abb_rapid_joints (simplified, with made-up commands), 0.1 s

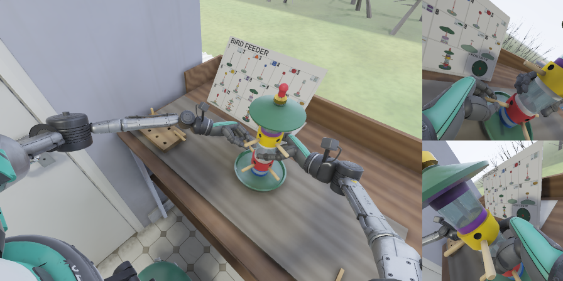R joints 93 21 -128 52 24 53 144, 581 -2 1074, -45 80 -40, 87 49 0, 43, tips 16 16 124, 23 72 124, 6 75 124, -10 43 56, -22 42 50. L joints 53 41 -65 76 120 -24 15, 599 63 1014, -4 -91 -41, -100 2 5, 0, tips 19 -45 123, 19 -66 127, 6 -44 74, -10 -40 66, -21 -39 60. Torso joints 365. Base. Camera 200 -159 1538, 48 47 -74, 69 -73 -1
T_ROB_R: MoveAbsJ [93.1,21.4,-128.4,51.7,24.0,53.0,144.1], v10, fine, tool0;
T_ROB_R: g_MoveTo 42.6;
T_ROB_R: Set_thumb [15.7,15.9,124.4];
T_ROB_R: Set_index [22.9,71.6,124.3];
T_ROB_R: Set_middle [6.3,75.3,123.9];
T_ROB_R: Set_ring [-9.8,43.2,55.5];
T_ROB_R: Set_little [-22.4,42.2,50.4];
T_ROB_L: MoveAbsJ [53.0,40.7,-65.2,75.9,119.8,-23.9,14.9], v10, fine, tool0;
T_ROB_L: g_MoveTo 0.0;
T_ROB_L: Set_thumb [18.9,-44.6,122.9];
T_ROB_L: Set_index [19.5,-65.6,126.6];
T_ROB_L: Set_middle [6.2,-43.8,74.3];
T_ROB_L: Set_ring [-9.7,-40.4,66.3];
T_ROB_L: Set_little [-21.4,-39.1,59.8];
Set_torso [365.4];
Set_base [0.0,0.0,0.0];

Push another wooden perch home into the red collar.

T_ROB_R: MoveAbsJ [93.0,21.2,-128.5,51.5,23.9,53.0,144.4], v10, fine, tool0;
T_ROB_R: g_MoveTo 27.8;
T_ROB_R: Set_thumb [17.9,63.9,106.4];
T_ROB_R: Set_index [20.7,48.6,116.3];
T_ROB_R: Set_middle [5.3,52.4,114.9];
T_ROB_R: Set_ring [-9.9,42.3,56.5];
T_ROB_R: Set_little [-22.1,42.3,50.5];
T_ROB_L: MoveAbsJ [55.4,41.8,-69.9,78.6,115.6,-19.4,21.1], v200, fine, tool0;
T_ROB_L: g_MoveTo 0.4;
T_ROB_L: Set_thumb [19.8,-48.6,121.3];
T_ROB_L: Set_index [19.4,-61.7,125.7];
T_ROB_L: Set_middle [6.2,-43.7,74.6];
T_ROB_L: Set_ring [-9.7,-40.4,66.4];
T_ROB_L: Set_little [-21.2,-39.1,59.9];
